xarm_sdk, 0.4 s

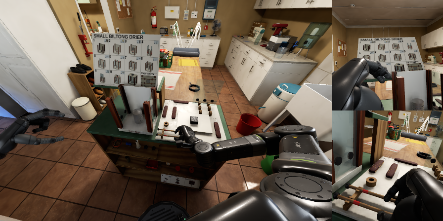R 400 -206 49, 50 33 -80, 83 -44 34, 9, tips 15 29 124, 16 64 125, 6 44 74, -10 40 66, -21 39 60. L 441 249 264, 25 -83 -50, -73 18 -66, 69, tips 15 -5 125, 23 -89 126, 7 -89 126, -10 -40 66, -21 -39 60. Base. Head -20 42. Camera 70 -28 577, 70 -25 -67, -34 -94 0
right.set_servo_cartesian([400.2, -205.6, 49.5, 157.2, -29.5, 73.6])
right.set_gripper_position(80)
right.move_thumb(15.1, 29.5, 124.2)
right.move_index(15.5, 63.6, 125.0)
right.move_middle(6.2, 43.5, 74.4)
right.move_ring(-9.8, 40.1, 66.1)
right.move_little(-20.9, 38.6, 59.6)
left.set_servo_cartesian([440.5, 249.0, 263.9, -127.1, -33.8, -140.4])
left.set_gripper_position(610)
left.move_thumb(15.0, -4.6, 124.6)
left.move_index(23.5, -88.6, 125.6)
left.move_middle(6.7, -88.5, 125.6)
left.move_ring(-9.8, -40.4, 66.4)
left.move_little(-21.5, -38.9, 59.7)
base.move(0.0, 0.0, 0.0)
head.move(-19.6, 42.2)

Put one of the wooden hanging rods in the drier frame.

right.set_servo_cartesian([403.5, -203.8, 30.0, 157.1, -29.6, 73.6])
right.set_gripper_position(83)
right.move_thumb(15.0, 29.6, 124.3)
right.move_index(15.4, 64.0, 125.0)
right.move_middle(6.1, 43.4, 74.1)
right.move_ring(-10.1, 40.2, 66.7)
right.move_little(-20.7, 38.6, 59.6)
left.set_gripper_position(611)
left.move_thumb(14.8, -4.7, 124.7)
left.move_index(23.5, -88.8, 125.6)
left.move_middle(6.7, -88.7, 125.6)
left.move_little(-21.7, -38.8, 59.4)
head.move(-19.5, 42.1)
